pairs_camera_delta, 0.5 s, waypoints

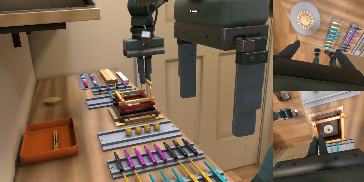R 26 -36 797, 6 95 32, -95 15 -26, 7. L 89 14 319, 5 95 32, -28 -29 91, 110. Base. Camera 322, -6 -95 -32

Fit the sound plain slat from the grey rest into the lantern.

R: position x=+1 y=+12 z=+4 rotation rx=-0.1 ry=-0.1 rz=+0.4 grip=-7 | base forward=+0 left=+0 turn_left=+0.0
